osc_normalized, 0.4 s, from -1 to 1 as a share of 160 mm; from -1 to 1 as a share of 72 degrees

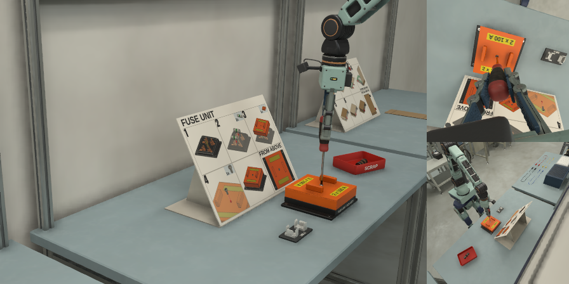R 454 -67 219, 3 1 -100, -49 87 -1, 28. Base. Camera -148 1289 610, 56 -78 -29, -81 -59 2

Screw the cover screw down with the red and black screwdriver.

[-0.001, 0.001, 0.056, 0.000, 0.000, 0.009, 0.72, 0.000, 0.000, 0.000]
